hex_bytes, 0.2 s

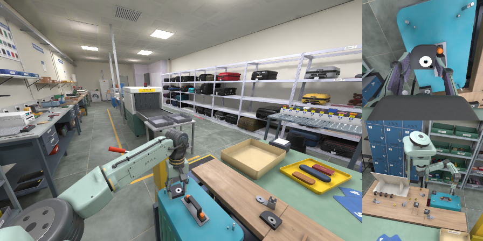R -17 446 424, 0 100 -1, 94 0 34, 57. Base. Head 37 17. Camera 534, 0 29 96, 100 0 0

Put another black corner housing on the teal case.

A126DA8477EB7FF698A1C800800800800800
